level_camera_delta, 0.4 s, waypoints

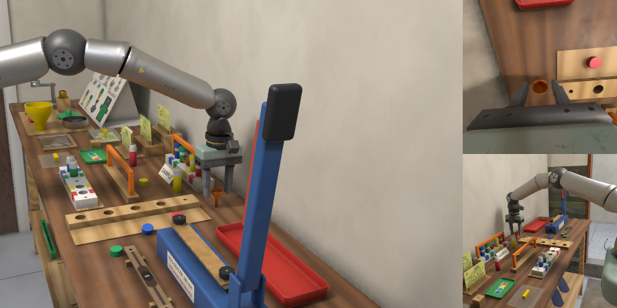R -13 489 1123, 0 100 0, -88 0 -47, 48. Base. Camera 537, 2 33 94, 100 -5 0

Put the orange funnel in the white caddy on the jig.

R500494500500500500479
